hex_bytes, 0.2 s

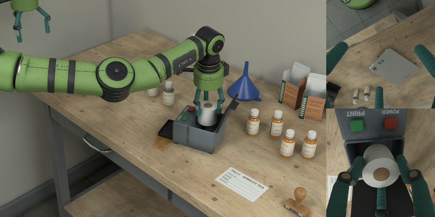R 140 756 1160, 6 99 13, -8 -13 99, 55. L -417 633 1384, 0 100 0, -71 0 71, 102. Camera 882, 1 55 84, 100 -1 0

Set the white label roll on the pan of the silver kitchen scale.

7EB81B72C800800800882800800800800800800000
